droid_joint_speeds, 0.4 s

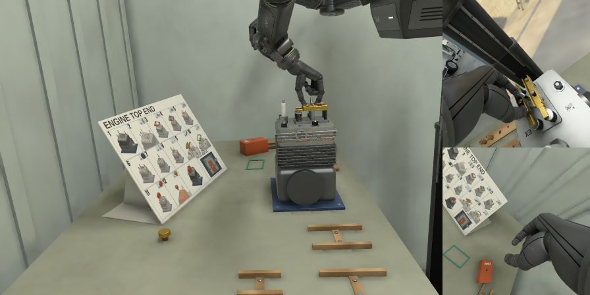R joints 66 76 -61 133 59 -77 57, 452 -266 1140, 0 0 -100, 100 0 0, 10, tips 12 23 104, 13 55 106, 6 37 62, -9 34 55, -18 33 50. L joints 96 21 -121 106 127 -69 -112, 326 55 994, 0 0 -100, 100 3 0, 9, tips 13 -24 104, 13 -54 105, 5 -37 62, -8 -34 55, -18 -33 50. Torso joints 840. Base. Camera 451 1102 1184, 11 -96 -27, -99 -9 -8

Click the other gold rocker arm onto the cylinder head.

[0.00, -0.01, 0.00, -0.01, 0.00, 0.00, -0.01, 0.88, 0.000, 0.000, 0.000, 0.000, 0.000, 0.000, 0.000, 0.000, 0.000, 0.000, 0.000, 0.000, 0.000, 0.000, 0.000, -0.01, 0.00, 0.00, -0.01, 0.00, -0.01, -0.01, 1.00, 0.002, -0.003, 0.001, 0.002, 0.008, 0.002, 0.000, 0.000, -0.008, 0.000, 0.001, -0.006, 0.003, 0.000, -0.005, -0.001, 0.000, 0.000, 0.000]
